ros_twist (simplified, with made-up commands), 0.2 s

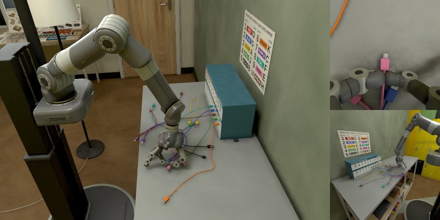R 516 -162 21, -11 -23 -97, -94 35 2, 0, tips 0 -12 158, 30 101 174, 0 8 161, -30 107 170. Base. Camera 510 -1015 893, 0 83 -55, 100 -4 -5

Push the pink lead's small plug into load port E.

twist: {linear: {x: 0.000, y: 0.000, z: 0.010}, angular: {x: 0.00, y: 0.00, z: 0.00}}
gripper: {position: 0.000}
thumb: {thumb_x: 0.000, thumb_y: 0.000, thumb_z: 0.000}
index: {index_x: 0.000, index_y: 0.000, index_z: 0.000}
middle: {middle_x: 0.000, middle_y: 0.000, middle_z: 0.000}
ring: {ring_x: 0.000, ring_y: -0.027, ring_z: 0.014}
cmd_vel: {linear: {x: 0.000, y: 0.000}, angular: {z: 0.00}}
